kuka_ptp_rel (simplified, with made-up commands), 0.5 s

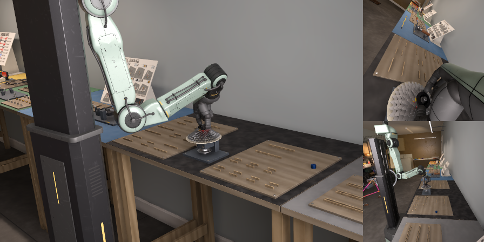R joints 30 3 111 39 -107 -75, 464 -78 114, 1 0 -100, 52 86 0, 21, tips 22 28 129, 22 84 130, 8 52 89, -13 48 80. Torso joints 791. Base. Camera -893 -1220 691, 70 65 -29, 66 -75 -8

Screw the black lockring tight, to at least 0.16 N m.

PTP_REL {A1 -0.58, A2 2.36, A3 -2.91, A4 0.92, A5 -4.02, A6 -5.96}
GRIP(20.5)
